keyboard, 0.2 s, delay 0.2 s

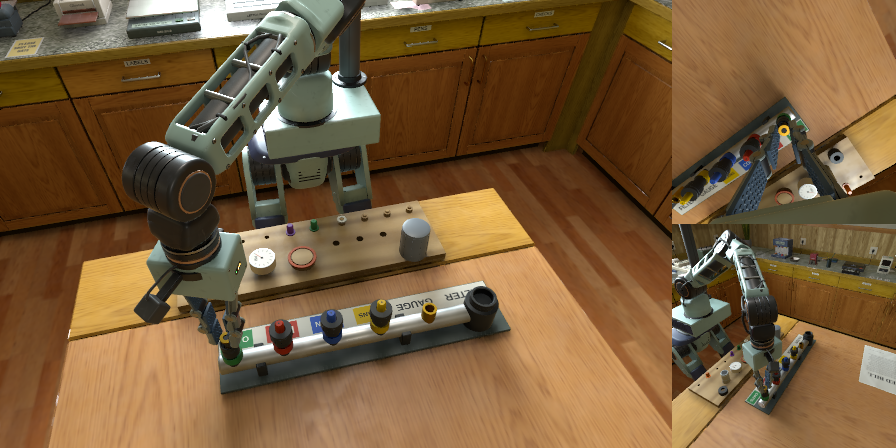R -171 571 351, 0 100 0, -99 0 15, 19. Base. Camera 694, -1 71 70, 100 2 0

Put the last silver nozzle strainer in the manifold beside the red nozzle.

> f1 x6
